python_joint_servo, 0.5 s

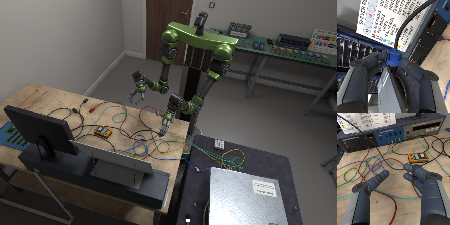R joints 28 0 138 66 -96 70, 534 -271 1072, 87 7 -48, 6 -100 -3, 30, tips 0 -18 145, 12 29 147, -12 29 147. L joints -16 37 102 -3 -101 32, 771 82 1156, 96 12 -26, -21 -34 -92, 26, tips 0 23 145, 12 -20 146, -12 -20 146. Torso joints 580. Base. Camera 1473 385 2107, -66 -26 -70, -44 90 8
right.servo_j([0.481, 0.002, 2.412, 1.149, -1.673, 1.230])
right.gripper.move(0.030)
right.move_thumb(0.000, -0.018, 0.145)
right.move_index(0.012, 0.029, 0.147)
right.move_middle(-0.012, 0.029, 0.147)
left.servo_j([-0.282, 0.648, 1.779, -0.048, -1.768, 0.564])
left.gripper.move(0.026)
left.move_thumb(0.000, 0.023, 0.145)
left.move_index(0.012, -0.020, 0.146)
left.move_middle(-0.012, -0.020, 0.146)
torso.move(0.580)
base.move(0.000, 0.000, 0.000)

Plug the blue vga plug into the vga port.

right.servo_j([0.374, 0.347, 2.044, 0.779, -1.638, 2.017])
right.gripper.move(0.011)
right.move_thumb(0.000, -0.011, 0.143)
right.move_index(0.012, 0.014, 0.145)
right.move_middle(-0.012, 0.014, 0.145)
left.servo_j([-0.282, 0.647, 1.782, -0.047, -1.768, 0.564])
left.gripper.move(0.012)
left.move_thumb(0.000, -0.006, 0.132)
left.move_index(0.012, 0.003, 0.136)
left.move_middle(-0.012, 0.004, 0.135)
